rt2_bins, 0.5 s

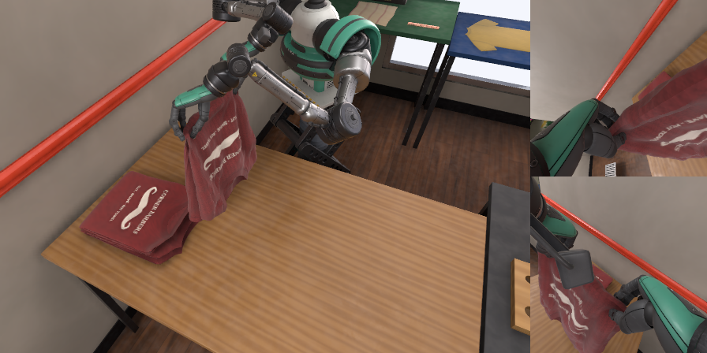R 429 175 1217, 23 16 -96, 77 -63 8, 4, tips 20 41 123, 25 60 126, 5 59 126, -13 53 122, -28 54 109. L 603 291 1215, 33 22 -92, -72 68 -9, 2, tips 17 -42 122, 24 -60 125, 3 -60 125, -13 -56 123, -27 -56 109. Base. Camera 749 937 1746, -32 -59 -74, -86 50 -3

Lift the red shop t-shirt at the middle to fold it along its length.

0 134 110 128 128 128 119 255 128 128 128 128 128 128 128 128 128 128 128 128 128 128 128 138 103 128 128 129 119 255 128 128 128 128 128 128 128 128 128 128 128 128 128 128 128 128 129 137
